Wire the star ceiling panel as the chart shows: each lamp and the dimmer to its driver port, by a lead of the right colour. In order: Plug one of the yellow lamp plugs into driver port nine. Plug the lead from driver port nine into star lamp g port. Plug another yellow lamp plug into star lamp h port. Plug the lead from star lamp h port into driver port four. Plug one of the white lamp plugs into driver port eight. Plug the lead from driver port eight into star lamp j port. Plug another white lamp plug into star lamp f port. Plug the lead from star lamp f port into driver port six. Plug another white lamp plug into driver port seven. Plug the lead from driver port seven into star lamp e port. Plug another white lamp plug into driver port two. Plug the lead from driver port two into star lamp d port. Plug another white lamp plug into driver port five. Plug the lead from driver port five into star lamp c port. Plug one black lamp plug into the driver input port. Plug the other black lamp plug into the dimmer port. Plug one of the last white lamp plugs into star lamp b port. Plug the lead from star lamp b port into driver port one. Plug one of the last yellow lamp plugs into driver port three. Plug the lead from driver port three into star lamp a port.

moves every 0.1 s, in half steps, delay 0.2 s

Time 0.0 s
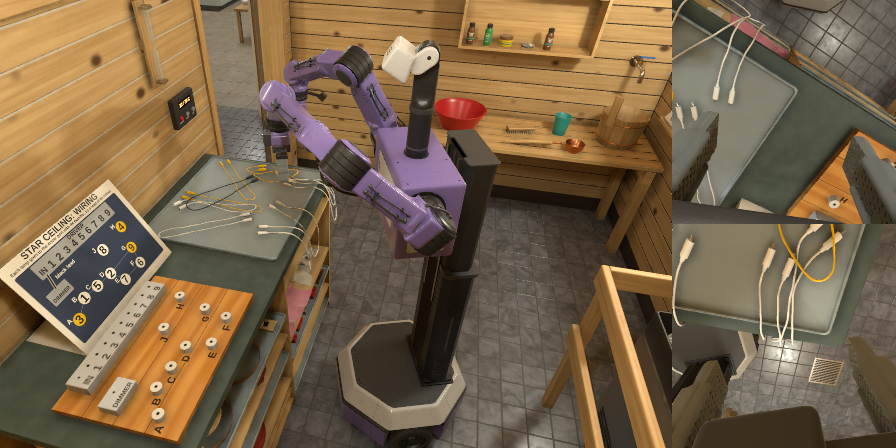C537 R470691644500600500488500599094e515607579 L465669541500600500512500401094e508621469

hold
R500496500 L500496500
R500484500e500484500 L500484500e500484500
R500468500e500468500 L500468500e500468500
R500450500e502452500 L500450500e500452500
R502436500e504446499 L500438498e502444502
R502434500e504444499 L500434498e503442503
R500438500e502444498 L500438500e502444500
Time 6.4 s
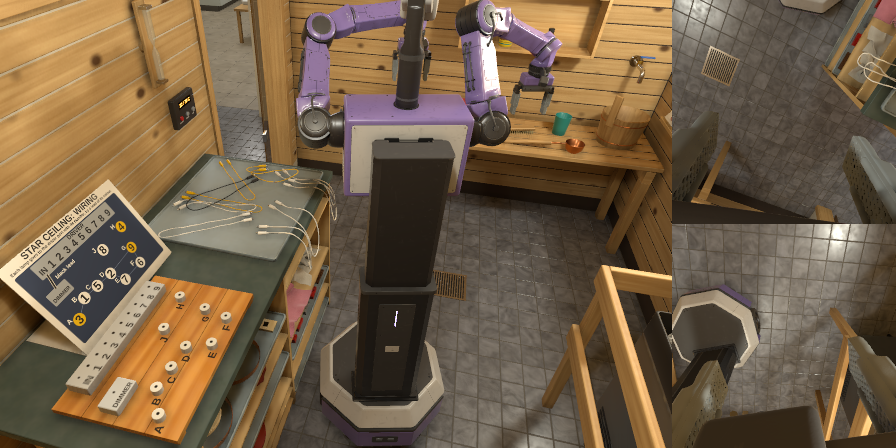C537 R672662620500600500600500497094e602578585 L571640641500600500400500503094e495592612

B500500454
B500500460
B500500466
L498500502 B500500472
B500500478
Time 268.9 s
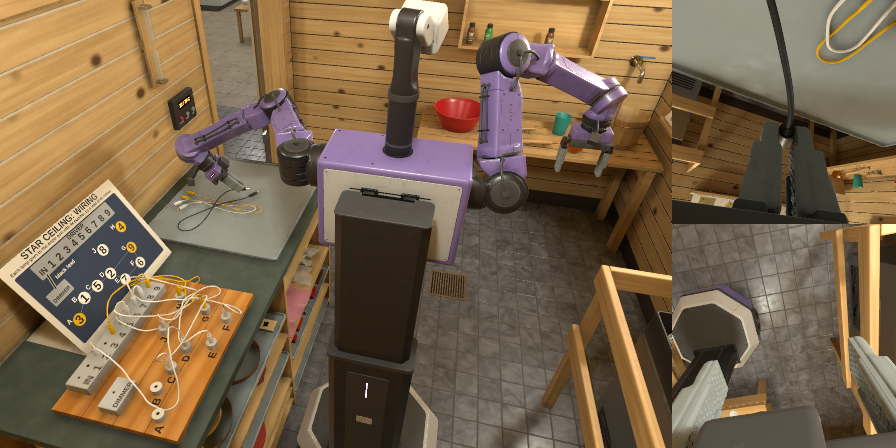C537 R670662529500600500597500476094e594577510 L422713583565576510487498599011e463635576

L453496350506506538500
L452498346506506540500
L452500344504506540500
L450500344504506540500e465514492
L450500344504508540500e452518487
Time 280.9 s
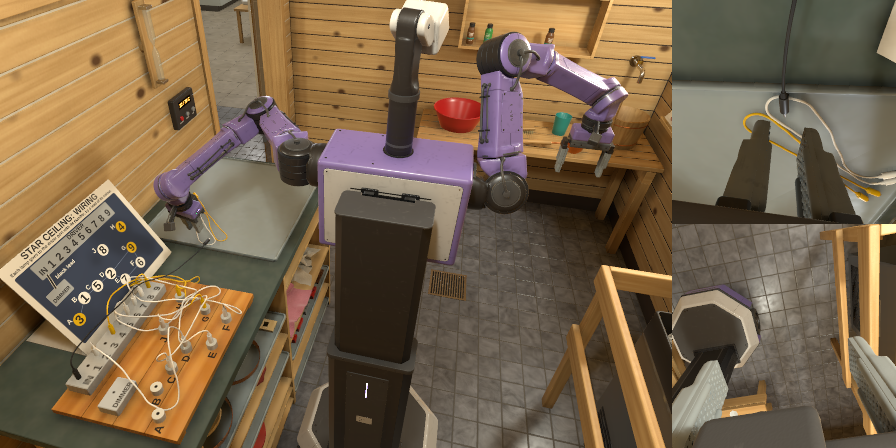C537 R671662529500600500597500476094e594577510 L394723542507594533407494536023e450641572

L502522511501496496500
L502506502
hold
hold
hold
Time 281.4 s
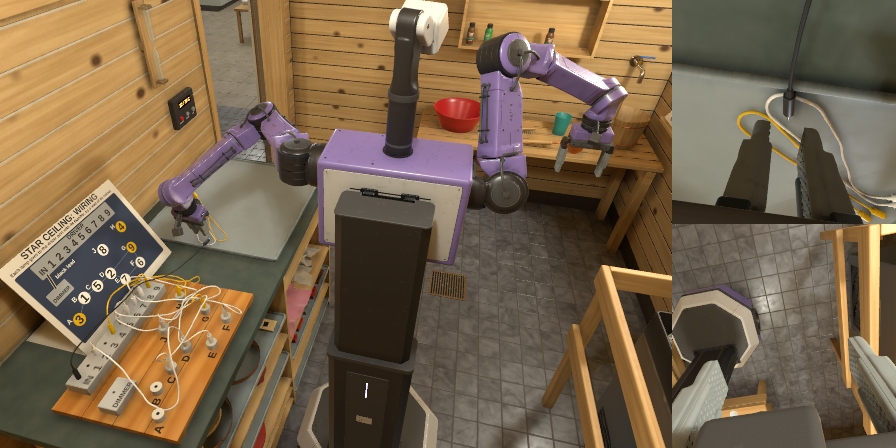C537 R670662529500600500597500476094e594577510 L395730547511593534405500531023e451645573

L499518506508494500494
L500534510519488498500
L501544515526482495500
L500542516528482494500
L501540515524484493500
L502540511520488494500
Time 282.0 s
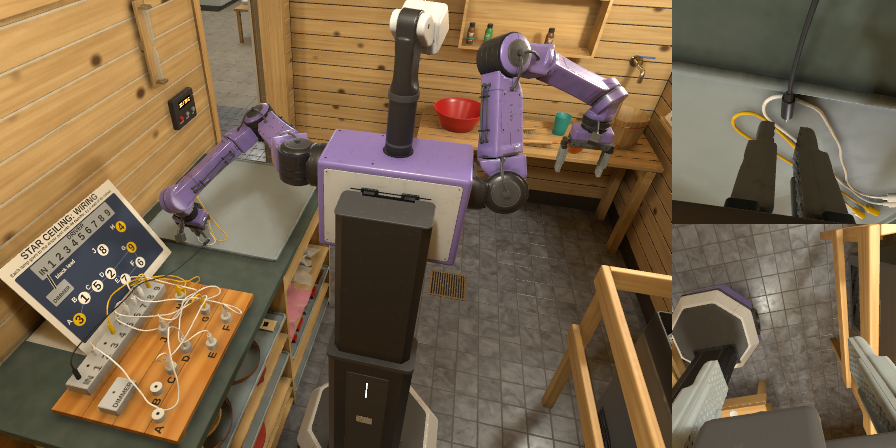C537 R670662529500600500597500476094e594577510 L395735548510590542403499526017e448646571

L501536506
L502528502
L500518500
hold
hold
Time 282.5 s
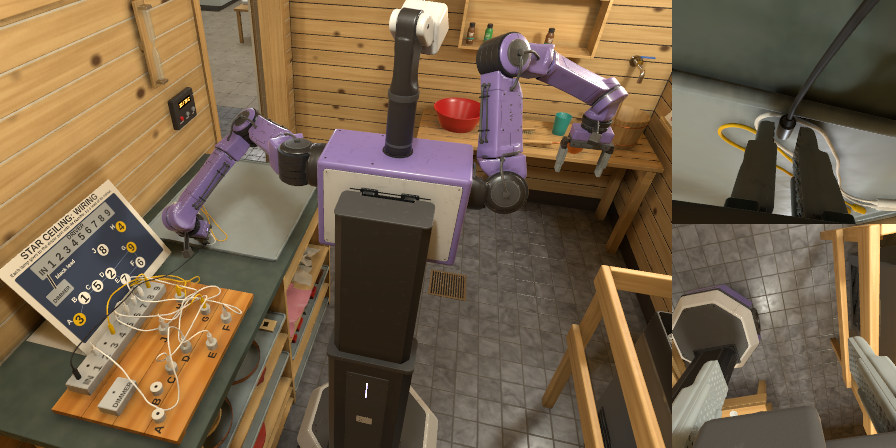C537 R670662529500600500597500476094e594577510 L395743551510584554402500518017e441648567

L500500500500500500483
hold
hold
hold
hold
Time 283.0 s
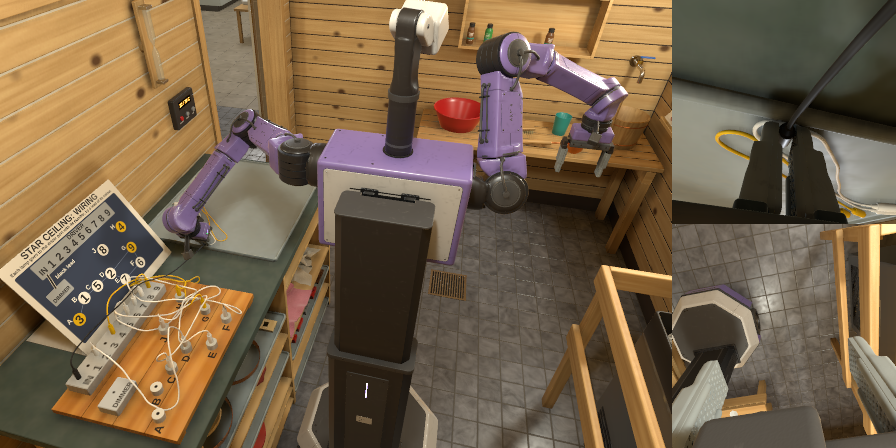C537 R670662529500600500597500476094e594577510 L395744551509584554402500518010e440649567

hold
L502480500
L501456496500500502500
L500422473494502507500
L498400444489506514500
L495392411481510520500
L494396386476514525500
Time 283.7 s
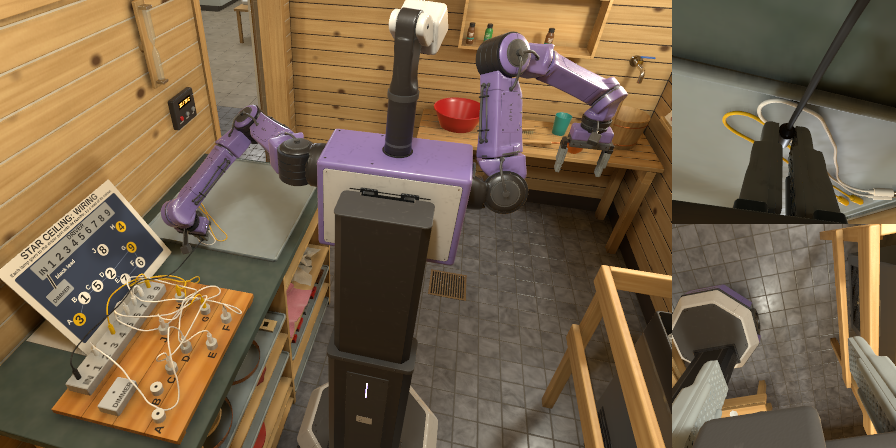C537 R670662529500600500597500476094e594577510 L395736548508585552402498518010e442646568

L492406367471516528500
L492412359469516530500e492496498
Re500500500 L494408361469516530500e487496493
L495402366467516528500
L495408364467516528500
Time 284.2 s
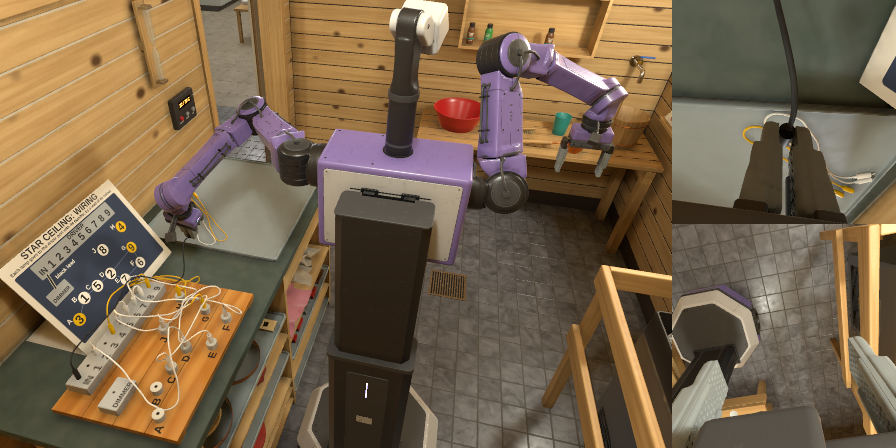C537 R670662529500600500597500476094e594577510 L394715524495593536406484529010e444640569

L493424355463518527500
L492452343461520528500
L489476334457520529500
L491492328454520531500
L491498326452520530500
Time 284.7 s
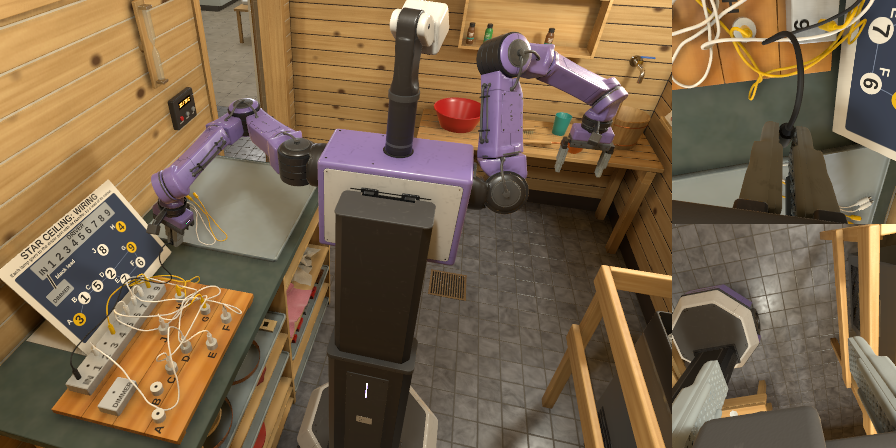C537 R671662529500600500597500476094e594577510 L392700495479597514415475546010e438639565

L492500324451520528500
L492502324449520528500
L491506326447518525500
L493514326447518525500
L492526330448516523500
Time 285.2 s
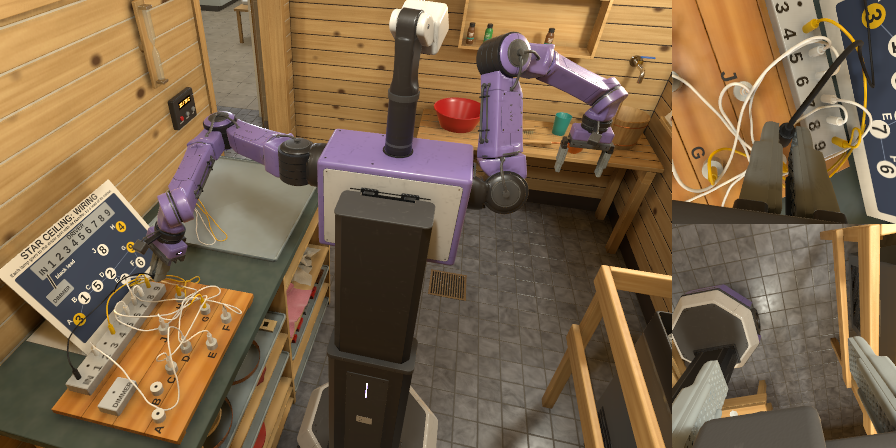C537 R670662529500600500597500476094e594577510 L390700460460591488428477566010e423643551

L493540337448514521500
L494562349453512518500
L496580368458510515500
L500582400467506511500
L500570433478504507500
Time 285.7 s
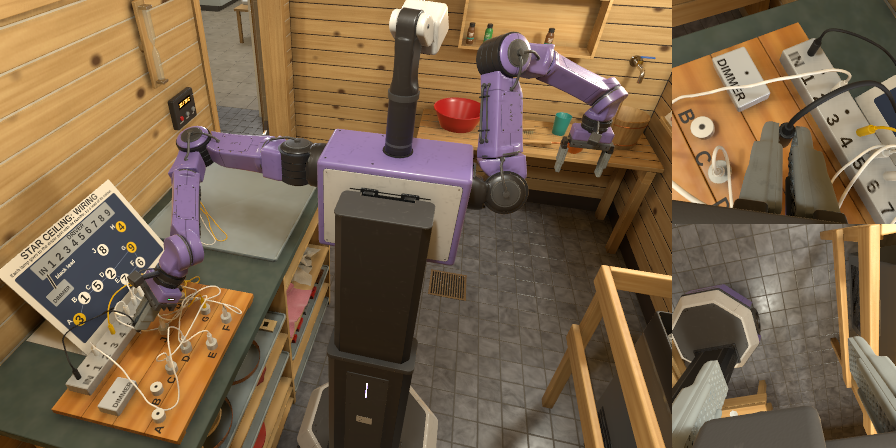C537 R670662529500600500597500476094e594577510 L388708427444575465440492579010e410644529

L501546466487500503500
hold
hold
hold
hold
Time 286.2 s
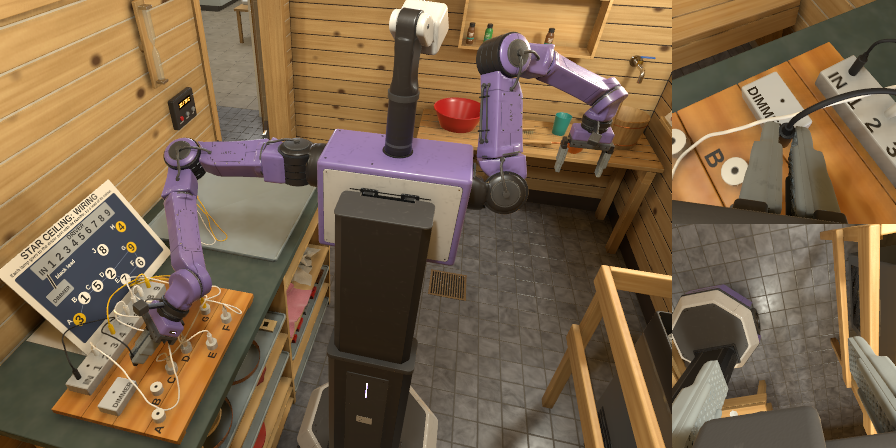C537 R670662529500600500597500476094e594577510 L388719416441568457441500581010e407644514

hold
L479510485
L461518471
L449524462502500498500
L449524462
L454524465
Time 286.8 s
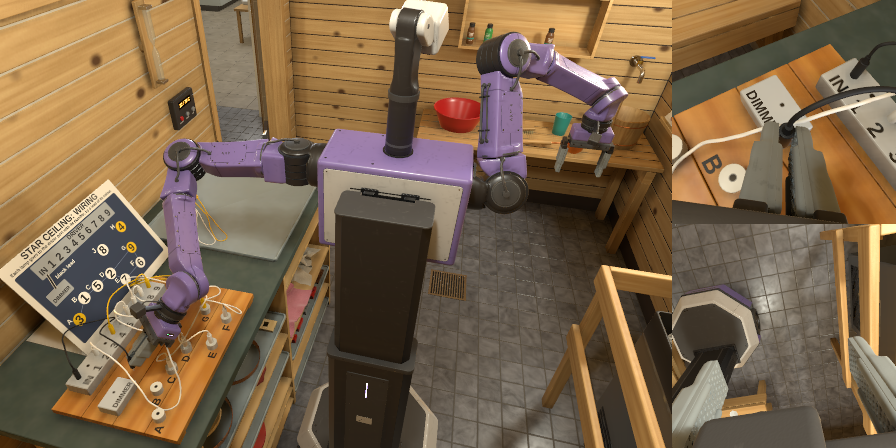C537 R670662529500600500597500476094e594577510 L384721413441568457441500581010e407644509

L463522471500500498500
L472520479
L481518486500500498500
L488516491
L495516495
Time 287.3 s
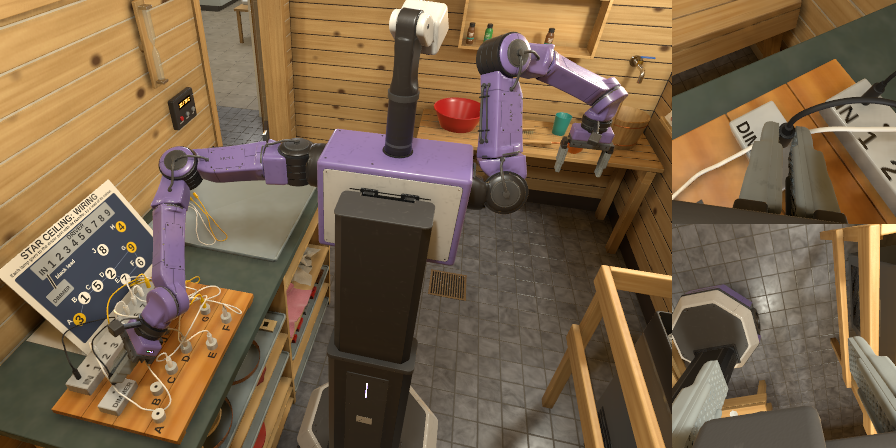C537 R670662529500600500597500476094e594577510 L376726407442569458441500581010e407645502

L498516500
L500516500
L500516500
L500516500
hold
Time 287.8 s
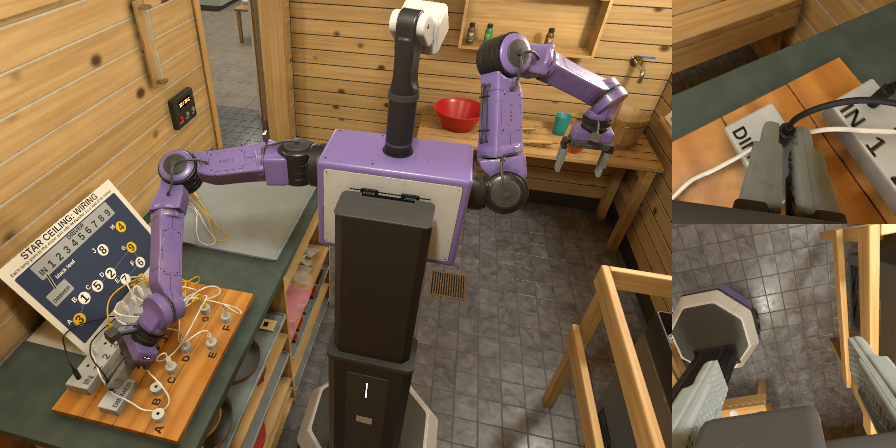C537 R670662529500600500597500476094e594577510 L375729406442570458441500581010e407646500

L498510500
hold
hold
hold
hold
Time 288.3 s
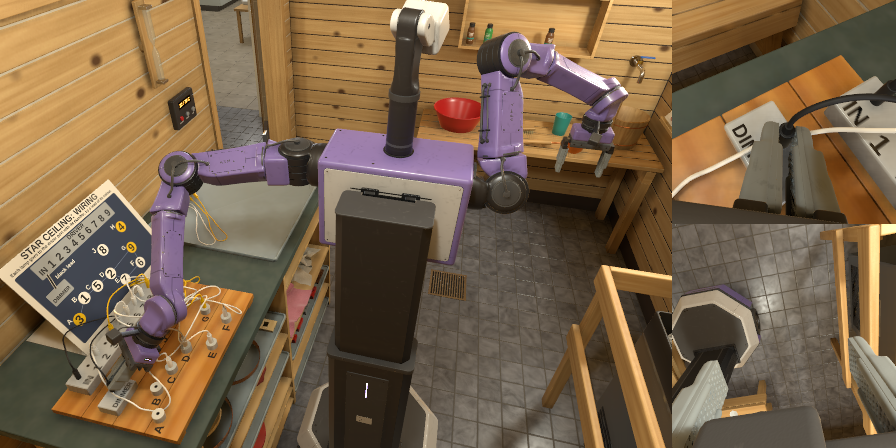C537 R671662529500600500597500476094e594577510 L375730406441569458441500581010e407646499

L500510500502502498500
L498516500503502497500
L498526500
L498532500
L498532500503500495500
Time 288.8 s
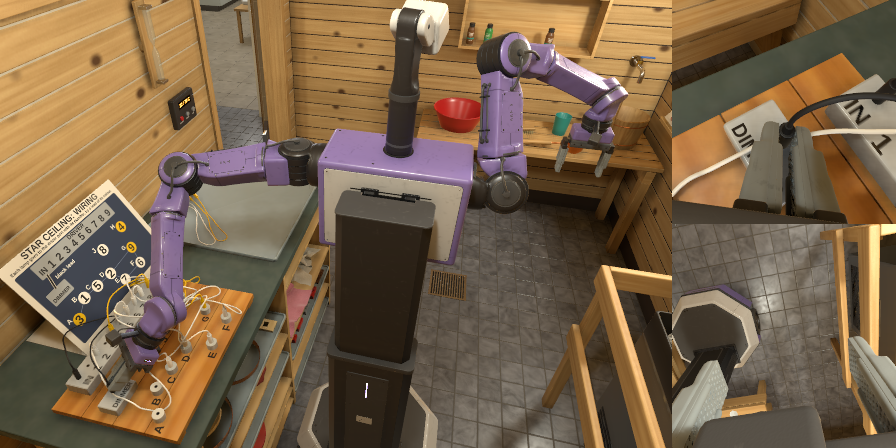C537 R671662529500600500597500476094e594577510 L375731406441570459442500581010e407646498

hold
hold
L498526500503498495500
hold
hold
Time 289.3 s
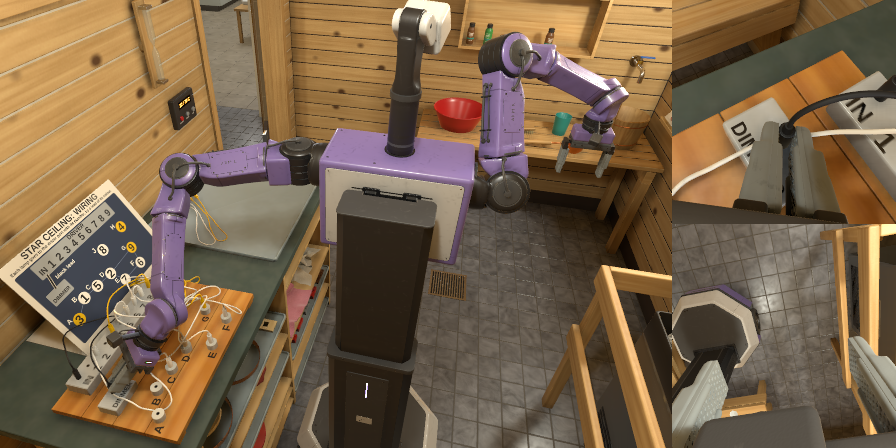C537 R671663529500600500597500476094e594577510 L375732406441569459442500582011e407646497

L498524500
hold
L498518500
L498510502503500497500
L500504502
L500498502500500498500
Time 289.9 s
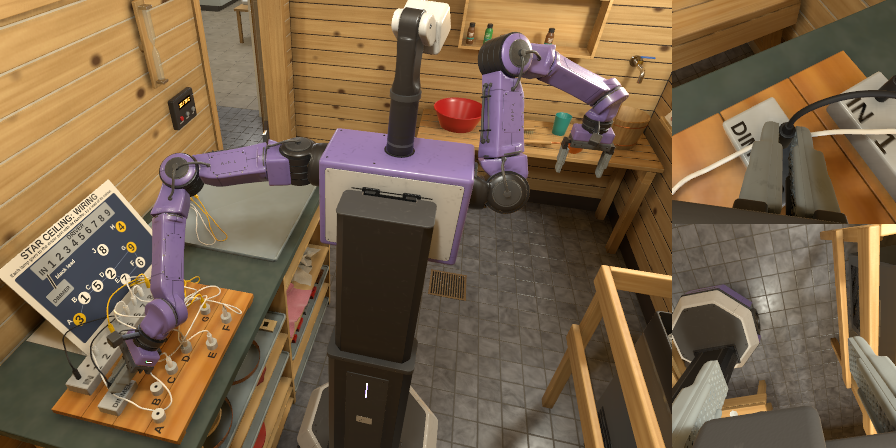C537 R671662529500600500597500476094e594577510 L375732406441569458442500581011e407646498

L500496500
hold
hold
hold
L500490500
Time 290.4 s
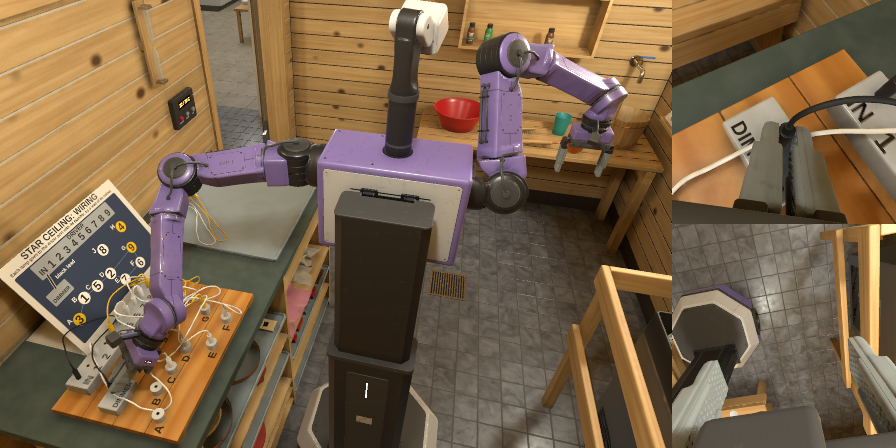C537 R670662529500600500597500476094e594577510 L375732406442570459442500581010e407646499

L500480500500500502500
L500472500
L500466500
L502472502
L503476503
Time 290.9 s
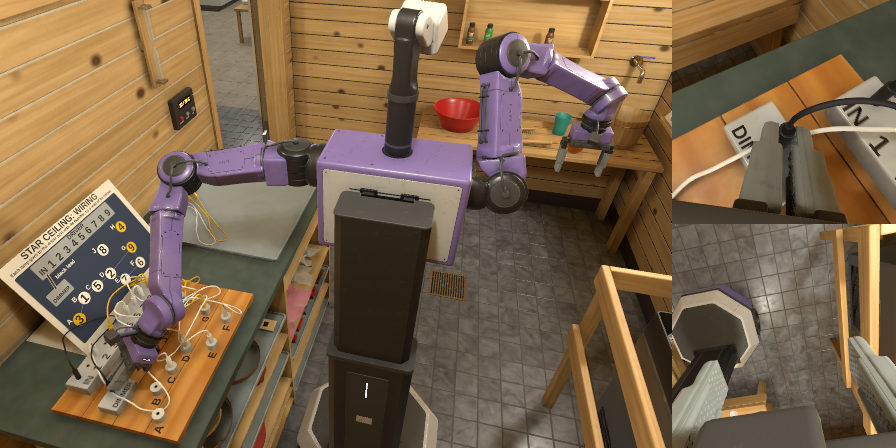C537 R670662529500600500597500476094e594577510 L375728406442570458442500581011e407645500

L516476512
L532476523500500502500
L546476533
L552476536498500502500
L553476536498500502500
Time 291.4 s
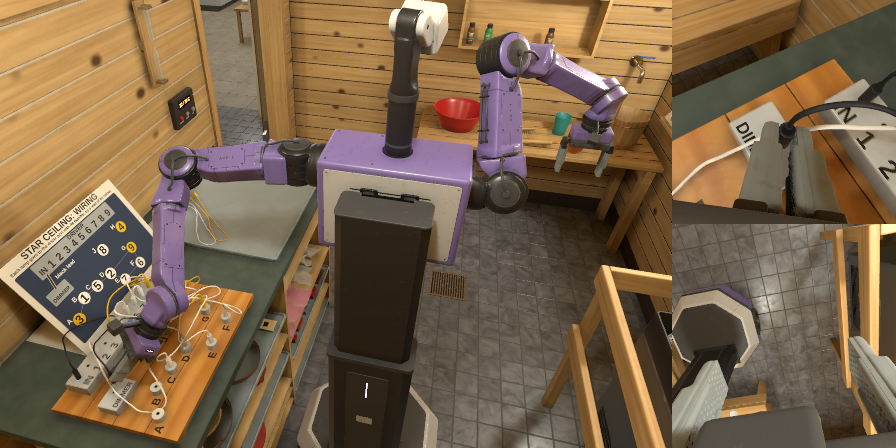C537 R670662529500600500597500476094e594577510 L379723409441569458442500581011e407644506

L550478534
L536484524500500502500
hold
hold
hold
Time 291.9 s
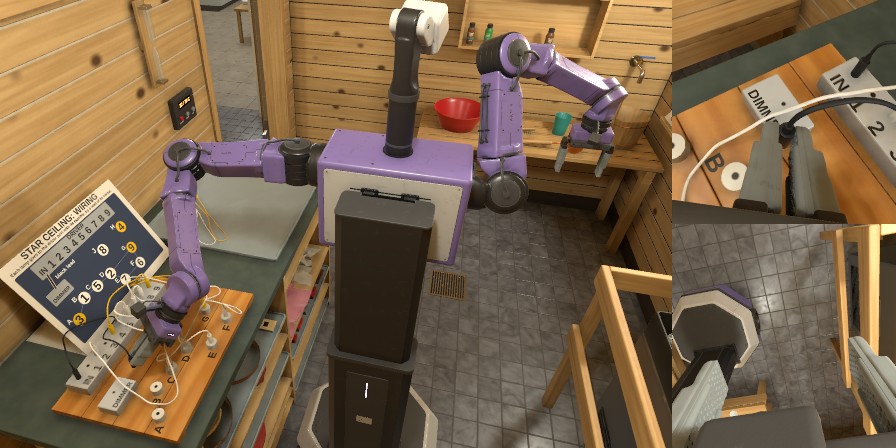C537 R670662529500600500597500476094e594577510 L388719415441568457442500581011e407644513

hold
L482500488
L465500474
L448500464
L445502459
L449506462
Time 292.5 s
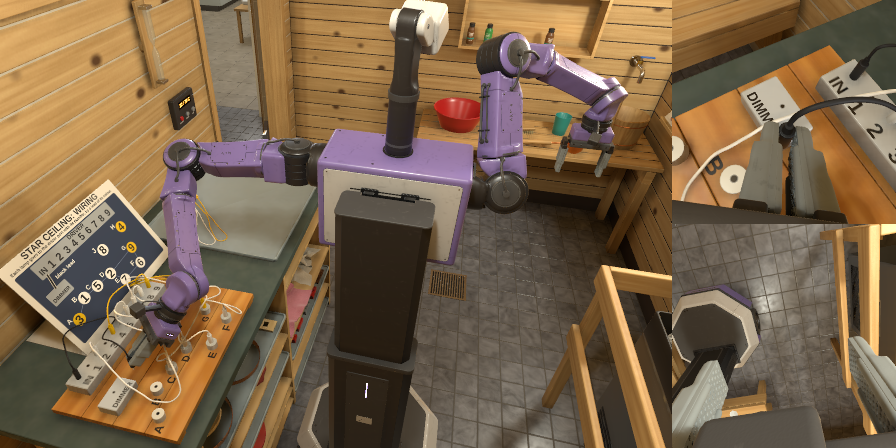C537 R670662529500600500597500476094e594577510 L385719413440568458442500581011e407644510

L456512468
L472522479
L484530490
L495536497
L498534500
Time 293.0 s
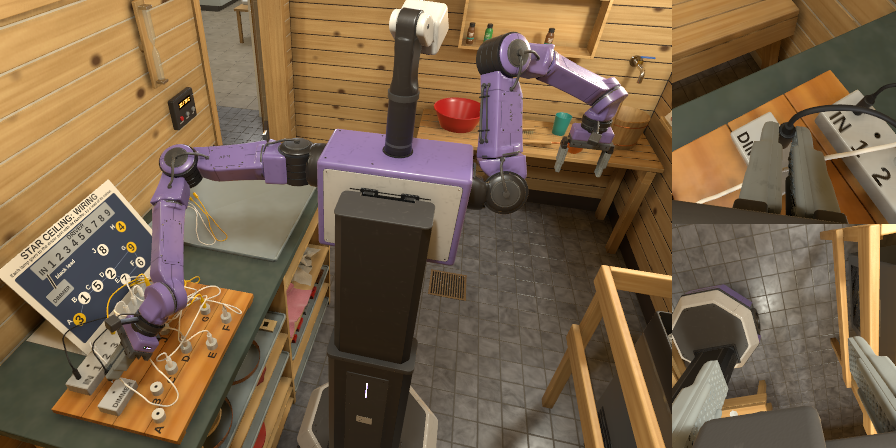C537 R670662529500600500597500476094e594577510 L376721407440568458442500581011e407644504

L500528500
L500522500
L500518500
L500516500500500498500
L500516500
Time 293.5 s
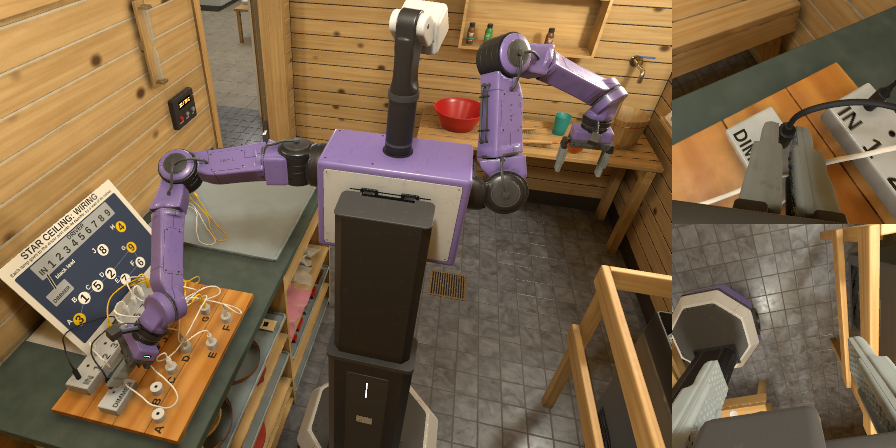C537 R670662529500600500597500476094e594577510 L375727406440568457442500581011e407645501

L500516500
L500512500
hold
hold
hold
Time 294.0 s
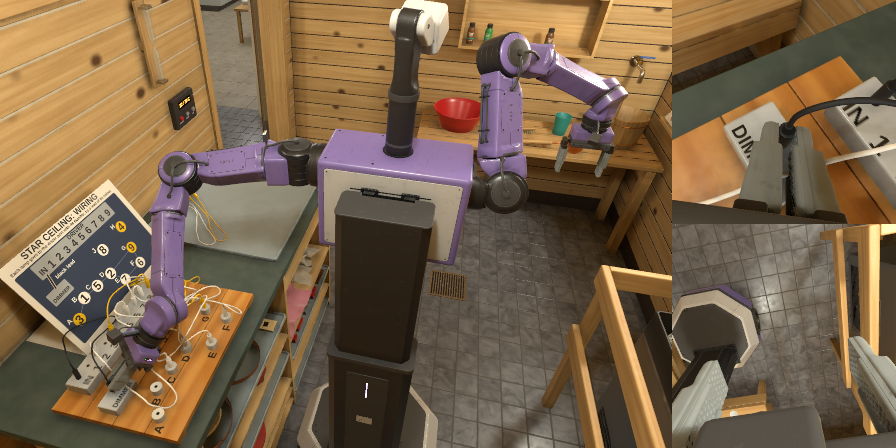C537 R671662529500600500597500476094e594577510 L375730406441568457442500581011e407646499

L500514500
L500520500503500497500
L498526500
L498530500503500495500
L498530500
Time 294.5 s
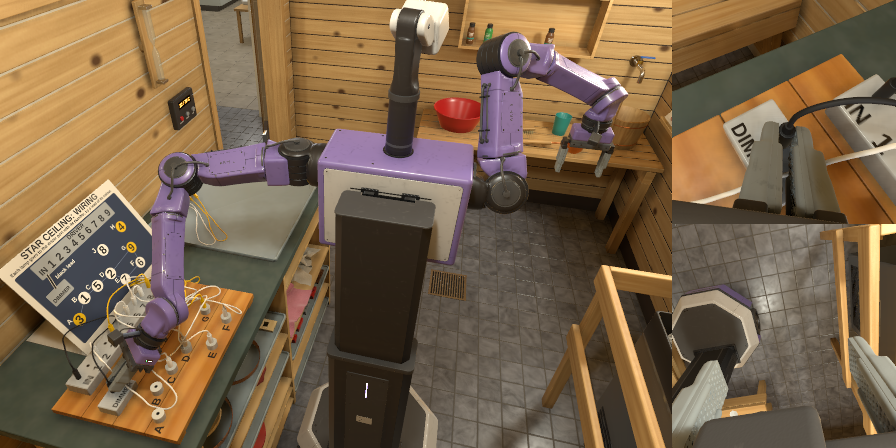C537 R671662529500600500597500476094e594577510 L375731406441568458442500581011e407646498

hold
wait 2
L500512500503500497500
L500506500500500498500
L500500500
L502498500
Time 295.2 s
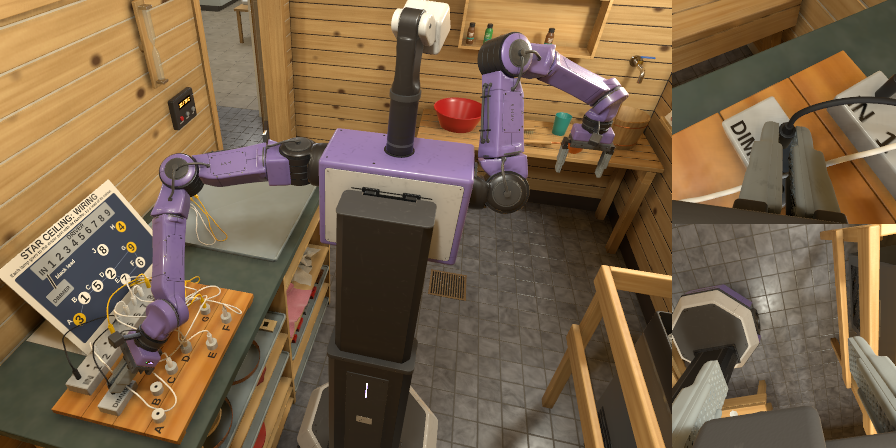C537 R671662529500600500597500476094e594577510 L375733406440568458442500581011e407647498

L502496500500500500500
hold
hold
hold
L502500500
L502502500500500500510
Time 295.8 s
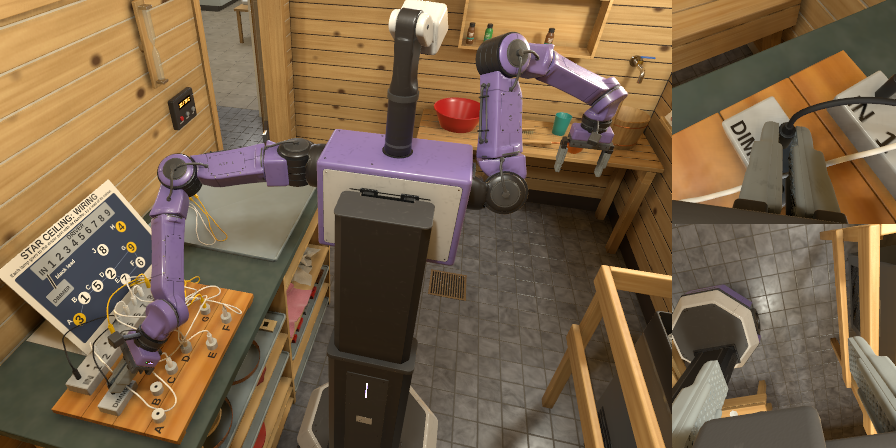C537 R670662529500600500597500476094e594577510 L375733406441568458442500581011e407646498

L502502500500500500506
hold
hold
L500500502
L510488508
L525470518
